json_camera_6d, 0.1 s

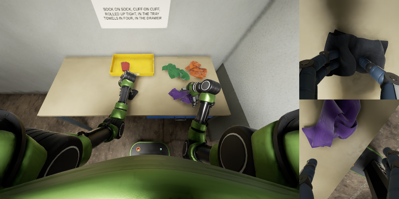R 275 -13 792, 0 45 89, 61 71 -36, 126, tips 0 -75 145, 12 74 147, -12 74 146. L -185 -62 942, 8 47 88, -95 -24 22, 38, tips 0 28 145, 12 -27 147, -12 -27 146. Base. Head 0 63. Camera 1674, 0 -45 -89
{"right": {"position": [0.275, -0.013, 0.792], "rotation": [0.794, -0.542, 0.275, 0.608, 0.707, -0.361], "gripper": 0.126, "thumb": [0.000, -0.075, 0.145], "index": [0.012, 0.074, 0.147], "middle": [-0.012, 0.074, 0.146]}, "left": {"position": [-0.185, -0.062, 0.942], "rotation": [-0.312, 0.849, -0.427, -0.947, -0.239, 0.216], "gripper": 0.038, "thumb": [0.000, 0.028, 0.145], "index": [0.012, -0.027, 0.147], "middle": [-0.012, -0.027, 0.146]}, "base": [0.000, 0.000, 0.000], "head": [0.000, 1.100]}

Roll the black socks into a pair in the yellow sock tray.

{"right": {"position": [0.275, -0.013, 0.792], "rotation": [0.794, -0.542, 0.275, 0.608, 0.707, -0.362], "gripper": 0.126, "thumb": [0.000, -0.075, 0.146], "index": [0.012, 0.074, 0.147], "middle": [-0.012, 0.074, 0.146]}, "left": {"position": [-0.187, -0.064, 0.943], "rotation": [-0.337, 0.840, -0.424, -0.941, -0.287, 0.179], "gripper": 0.037, "thumb": [0.000, 0.028, 0.145], "index": [0.012, -0.027, 0.147], "middle": [-0.012, -0.027, 0.146]}, "base": [0.000, 0.000, 0.000], "head": [0.001, 1.099]}
